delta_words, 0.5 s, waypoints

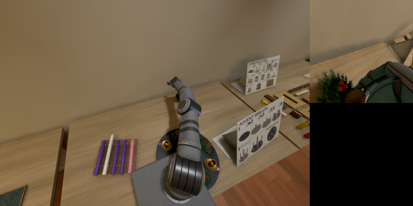R 220 696 721, 0 100 0, 81 0 59, 18, tips 12 25 104, 17 56 105, 3 55 104. Base. Head -22 48. Camera 766, 0 74 67, 100 0 0

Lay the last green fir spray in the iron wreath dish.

R left 69 up 69 near 96 cw 3 close 14t502518494i499486495m500496498 B500500500
